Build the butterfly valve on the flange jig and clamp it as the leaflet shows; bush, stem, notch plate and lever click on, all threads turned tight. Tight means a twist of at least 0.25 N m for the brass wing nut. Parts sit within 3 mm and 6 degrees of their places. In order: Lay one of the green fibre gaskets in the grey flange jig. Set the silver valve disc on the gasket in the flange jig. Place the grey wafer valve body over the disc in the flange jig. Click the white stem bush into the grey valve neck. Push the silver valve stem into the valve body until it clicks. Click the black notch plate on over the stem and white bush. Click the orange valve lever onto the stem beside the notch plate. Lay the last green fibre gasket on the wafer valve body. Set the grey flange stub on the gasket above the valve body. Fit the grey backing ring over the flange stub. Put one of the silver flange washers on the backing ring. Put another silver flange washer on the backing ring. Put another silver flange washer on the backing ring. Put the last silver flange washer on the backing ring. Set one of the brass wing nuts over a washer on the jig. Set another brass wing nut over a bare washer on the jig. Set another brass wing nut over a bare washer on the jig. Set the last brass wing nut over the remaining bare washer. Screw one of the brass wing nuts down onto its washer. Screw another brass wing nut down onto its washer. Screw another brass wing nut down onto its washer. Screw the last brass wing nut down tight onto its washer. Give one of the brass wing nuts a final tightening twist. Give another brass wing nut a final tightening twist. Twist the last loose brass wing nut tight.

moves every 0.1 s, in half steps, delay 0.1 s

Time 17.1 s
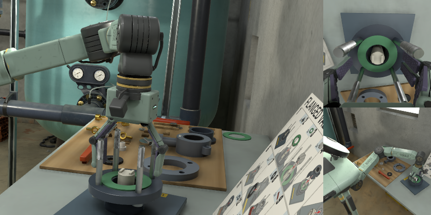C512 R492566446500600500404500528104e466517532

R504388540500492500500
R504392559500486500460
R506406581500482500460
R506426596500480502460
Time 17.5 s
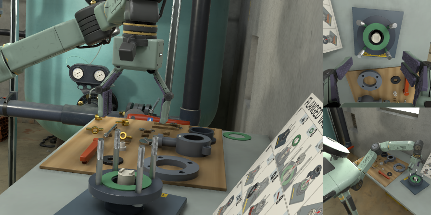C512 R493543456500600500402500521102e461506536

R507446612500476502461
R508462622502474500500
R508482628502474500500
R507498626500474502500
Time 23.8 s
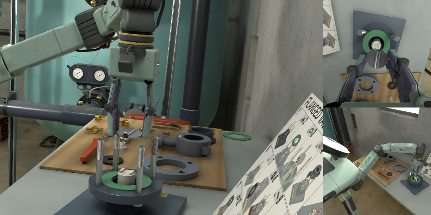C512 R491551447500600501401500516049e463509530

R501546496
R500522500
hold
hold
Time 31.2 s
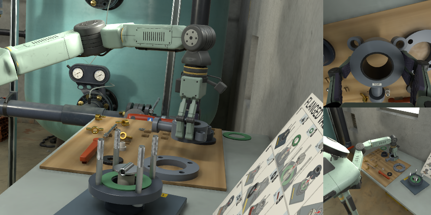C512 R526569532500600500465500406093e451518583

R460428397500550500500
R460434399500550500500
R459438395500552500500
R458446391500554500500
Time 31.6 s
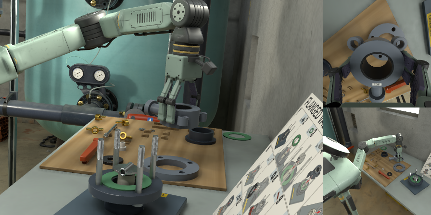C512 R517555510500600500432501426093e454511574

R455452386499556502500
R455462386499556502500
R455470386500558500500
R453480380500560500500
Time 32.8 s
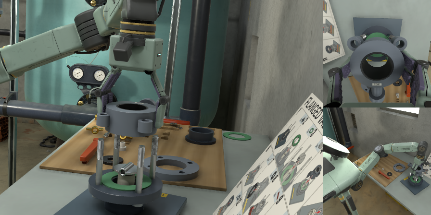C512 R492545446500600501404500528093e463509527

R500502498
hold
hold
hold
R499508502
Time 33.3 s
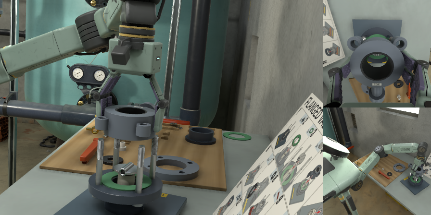C512 R492546445500600500404500529093e463510527

R498522500
R500542500
R500558500
R500570502
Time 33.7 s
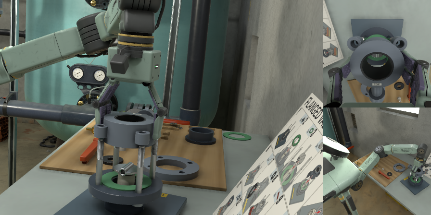C512 R491553445500600500404500529093e465514529

R500574500
R500560500
R498538500
R498516500
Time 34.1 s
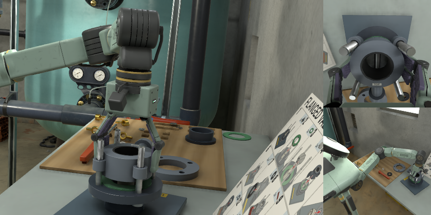C512 R491567445500600500404500529093e467519531

R500504500
hold
hold
hold
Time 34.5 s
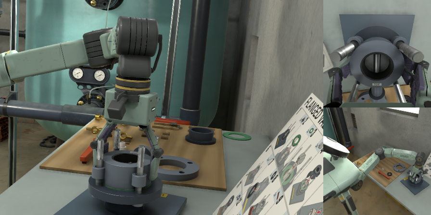C512 R491569445500600500404500529093e467521531

R500500500500500500510
hold
hold
hold
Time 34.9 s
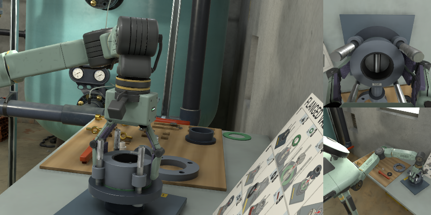C512 R491569445500600500404500529099e467521531

hold
hold
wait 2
R500474502
R500446502
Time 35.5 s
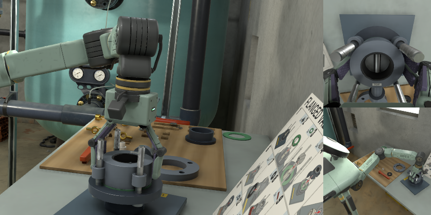C512 R491569445500600500404500529103e467521531

R498414509500498500500
R496398517498496499500
R494410541493490496500
R491436564490482494460
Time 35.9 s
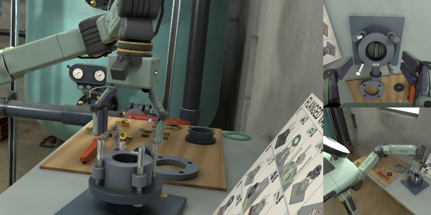C512 R491550448501600498404501527103e464513531

R490478591486476493460
R487510613483472492460
R484530626480468493460
R484540626478468493460
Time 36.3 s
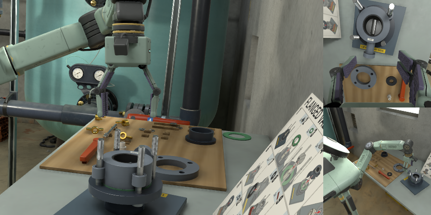C512 R488547469508599488401509508086e460510555

R484544624478470495460
R482546626479470497460
R484544624479470497465e413574637
R483542622477470498500
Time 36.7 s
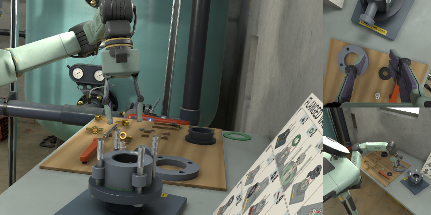C512 R485556495517595474402513483049e447519590

R484544626475470500500
R484542624475472500500
R484542624475472500500
R485540619476472502500
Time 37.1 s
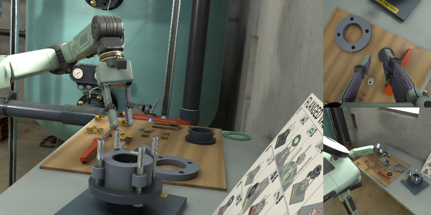C512 R482565522525589461409509460028e423539614

R487536604480476503500
R489532581484482502500
R496528549490490501500
R500524523494496501500
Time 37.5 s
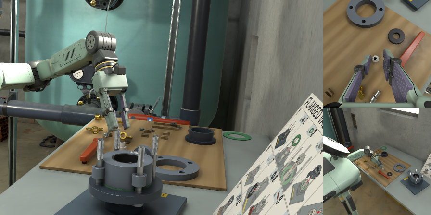C512 R479572542532582453416501446028e397557623

R501516506
hold
hold
R500500500
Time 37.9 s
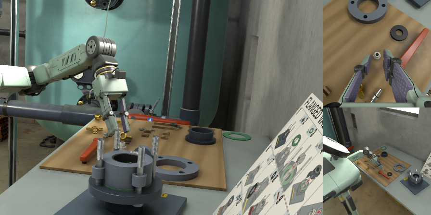C512 R479575543532582452417500445028e393561623

hold
hold
R505520495
R508538490
R507540488
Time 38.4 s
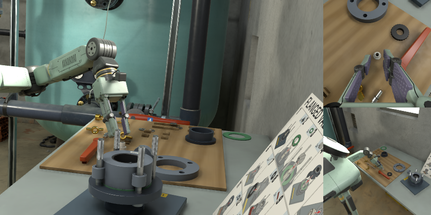C512 R480578543531582452417500445028e394562623

R506528490
R503514495
hold
hold
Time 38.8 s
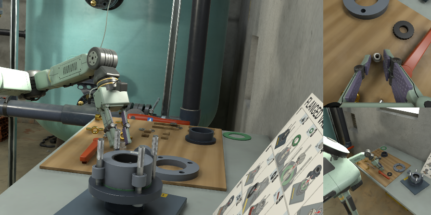C512 R481583541531582452417500445028e394565622

R498500500500500500472
hold
R500500500
hold
hold
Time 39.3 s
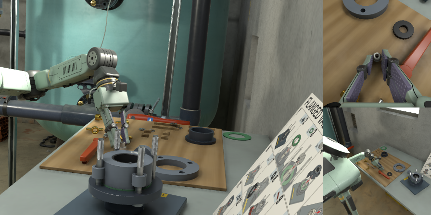C512 R481583541531582452417500445016e394565622

hold
hold
hold
hold
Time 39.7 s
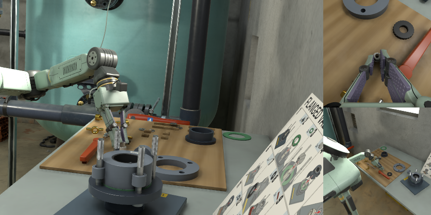C512 R481583541531582452417500445013e394565622

hold
R500478502504500499500
R503456503512504497500
R520442491530512497500
R544434470550520494500
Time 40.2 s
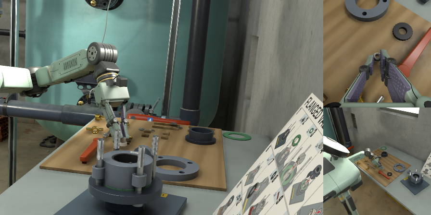C512 R481578542532583455416503446013e396560623

R565424455571530495500
R576422448581536496500
R578444443587538501500
R578476443586540507500
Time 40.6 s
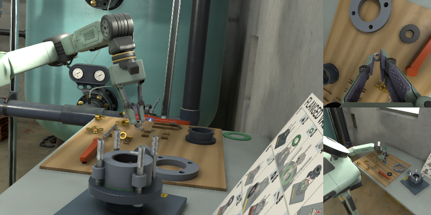C512 R495561532528596498407527477013e433518603

R579518445586540513500
R578548447585538518500e614470323
R571564453578532522500e598508333
R558564461563524521500e575530355
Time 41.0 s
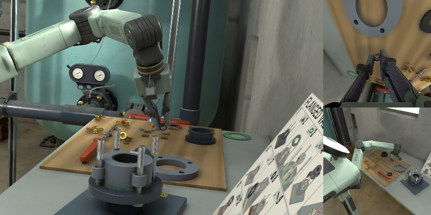C512 R509564522524587543403520515013e452508575

R539554476543516516500
R522544488523510509500
R508528498509504504500
hold
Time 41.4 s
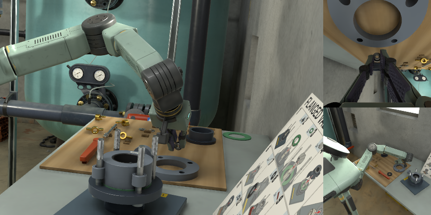C512 R519575515522571567405501530013e463514552

hold
hold
hold
hold
R500510500
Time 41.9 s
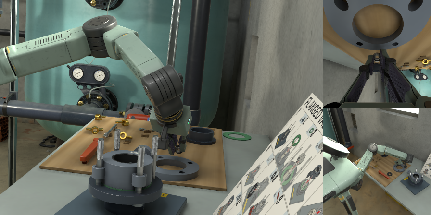C512 R519576515522570568405500531013e463515552

R499516502
R500514502
R500504500
hold
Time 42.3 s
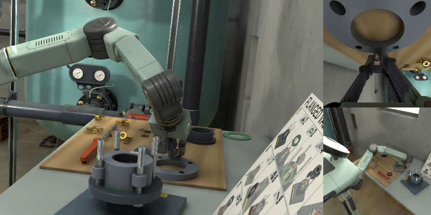C512 R519579516522570568405500531013e464516552

hold
hold
R500500500500500500510
hold
hold
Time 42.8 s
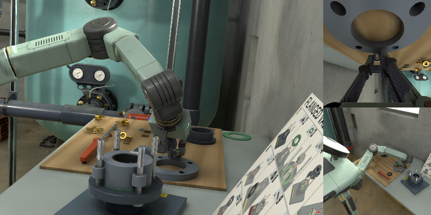C512 R519578515522570568405500531017e464516552

hold
R500490502498500500500
R500474502494500501500
R501462506483500504508
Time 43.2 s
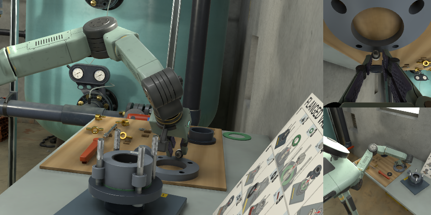C512 R519577516522571567405500531023e463515552

R503460512466500511500
R506464517451500517500
R507462521437500522500
R508466523432500523500
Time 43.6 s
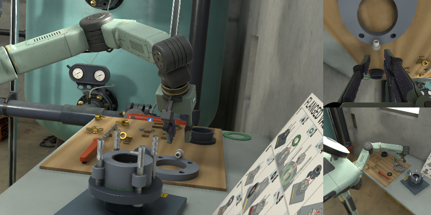C512 R520568518512591539405500531031e458513567

R508472523430498524500
R507488521432498523500
R507500521430498526500
R507514521430496526500
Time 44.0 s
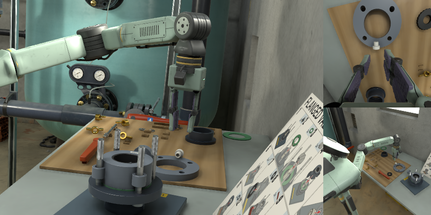C512 R521564523497600495405499530031e454520580

R507524521429494528500
R507532519433496527500
R506538517433496527500
R506538515438496526500
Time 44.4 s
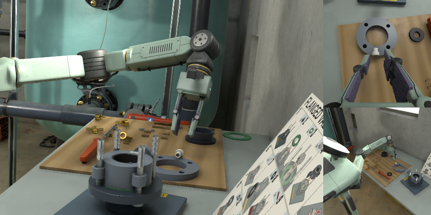C512 R522569527479582446404495529031e453539588

R503534514448498523500
R501528506463498518500
R500526498478498510500
R499518494489500505500
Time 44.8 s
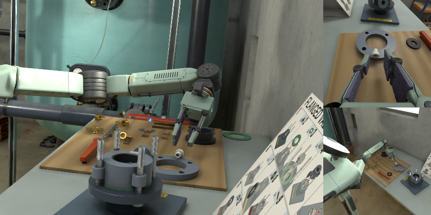C512 R523576529470555422405490529031e453556588

R499508496
hold
R500500500500500500500
hold
hold
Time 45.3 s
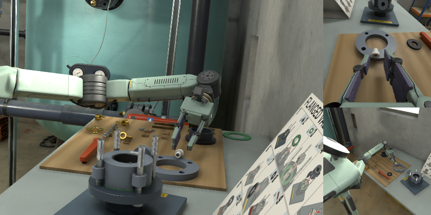C512 R523578528469552420405490530031e453560587

R499510494495496505500
R499520488492494510500
R498526484494496508500
R496524483
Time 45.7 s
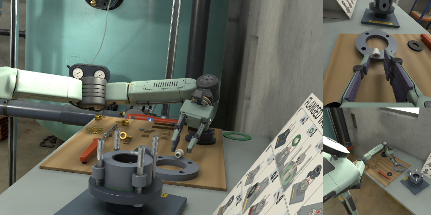C512 R523580527469548418405487528031e453562587

R495514489
hold
hold
R500500500500500500469
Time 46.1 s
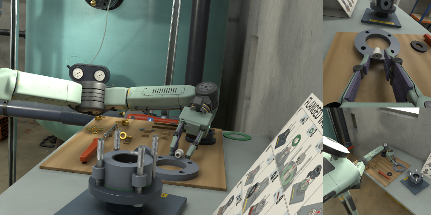C512 R522583525469547417405486528031e452565587

hold
hold
hold
hold
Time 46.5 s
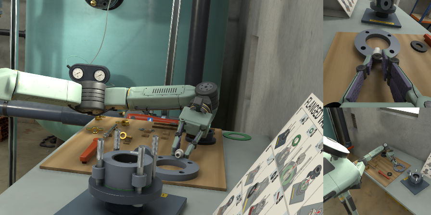C512 R522583525469547417405486528021e452565587

hold
hold
hold
Re502492501
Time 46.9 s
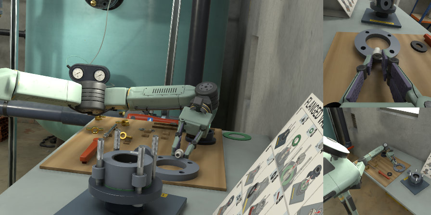C512 R522583525469547417405486528021e452565587

Re500474508
Re498456515
Re501454512
Re502454508
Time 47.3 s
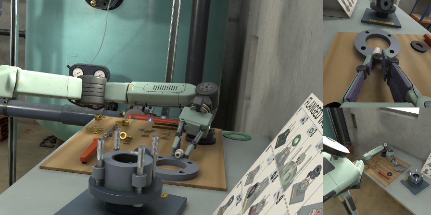C512 R522583525469547417405486528021e452560589

Re503450505
Re503450503
Re500458502
hold
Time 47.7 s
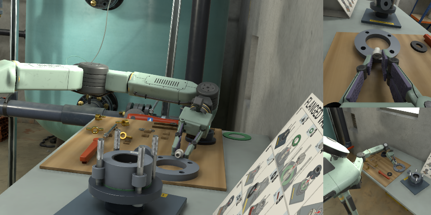C512 R522583525469546417405486528021e452550590

hold
hold
R502486508
R502472510
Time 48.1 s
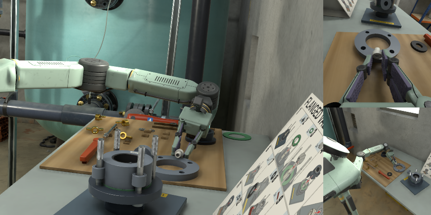C512 R522583525469547417405486528021e452547590

R490470486499500496500
R476476454499502494500
R461474419496502493500e481484521
R451472397493500489500e477480524
